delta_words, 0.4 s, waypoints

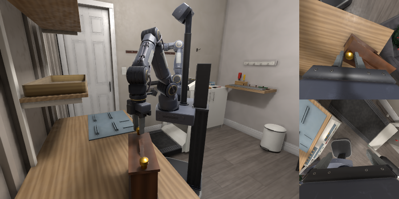R -33 76 1436, 0 100 0, 37 0 93, 110. L -45 266 527, 0 100 0, 61 0 -79, 34. Base. Camera 471, 0 25 97, 100 0 0

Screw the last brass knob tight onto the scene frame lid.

R right 0 tipaway 0 L right 0 tipaway 0 close 34 B500500500
